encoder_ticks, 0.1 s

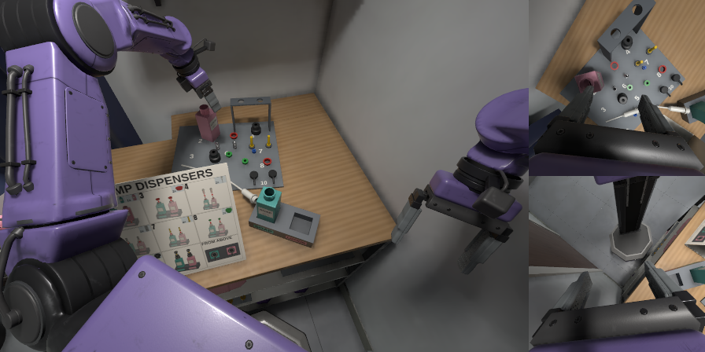R joints 162 -4 14 109 35 -96 42, 362 -146 312, -48 0 -88, 0 100 0, 94. L joints 135 28 -12 69 20 -60 140, 602 489 227, 25 -12 -96, -41 -91 1, 80. Torso joints 773. Base. Head 28 54. Camera 115 34 699, 52 27 -81, 46 -89 0
3892,2005,2209,3287,2452,950,2520,94,3581,2370,1912,2829,2277,1370,3637,80,773,0,0,2048,2362,2662

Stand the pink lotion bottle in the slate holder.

3891,2005,2209,3286,2452,949,2521,94,3477,2360,1874,2716,2338,1430,3813,80,773,0,0,2048,2362,2662
